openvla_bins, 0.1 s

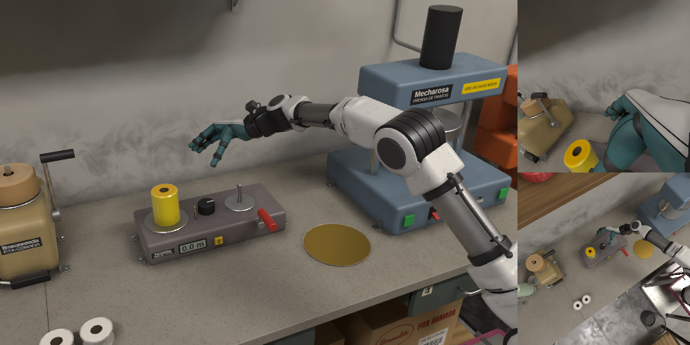R -143 -49 1242, -66 75 -5, -54 -43 72, 96, tips 15 -12 123, 21 104 125, 4 107 125, -13 107 121. Camera 834, 1 -87 -50

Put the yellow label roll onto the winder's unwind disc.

done
